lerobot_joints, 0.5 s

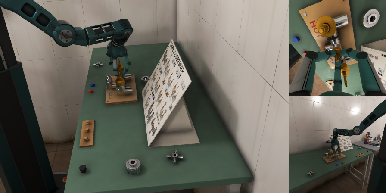R joints -67 36 56 36 -104 74, 210 454 945, 5 0 -100, 100 -4 5, 17, tips 0 -16 149, 15 9 151, -15 9 151. Torso joints 827. Base. Camera 1145 -423 1544, -58 65 -50, 76 64 -5
{"j1.pos": -67.3, "j2.pos": 35.6, "j3.pos": 56.3, "j4.pos": 35.7, "j5.pos": -103.6, "j6.pos": 74.5, "grip.pos": 11, "thumb_x.pos": 0.0, "thumb_y.pos": -15.5, "thumb_z.pos": 148.9, "index_x.pos": 14.7, "index_y.pos": 8.5, "index_z.pos": 150.6, "middle_x.pos": -15.1, "middle_y.pos": 8.7, "middle_z.pos": 150.7, "t1.pos": 827.5, "forward.pos": 0.0, "left.pos": 0.0, "turn_left.pos": 0.0}

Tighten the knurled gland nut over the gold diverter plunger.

{"j1.pos": -66.7, "j2.pos": 32.9, "j3.pos": 59.8, "j4.pos": 37.5, "j5.pos": -98.0, "j6.pos": 84.1, "grip.pos": 1, "thumb_x.pos": 0.0, "thumb_y.pos": -0.7, "thumb_z.pos": 140.9, "index_x.pos": -8.7, "index_y.pos": -5.0, "index_z.pos": 135.1, "middle_x.pos": 9.0, "middle_y.pos": -4.7, "middle_z.pos": 134.7, "t1.pos": 826.8, "forward.pos": -0.3, "left.pos": 0.0, "turn_left.pos": 0.0}
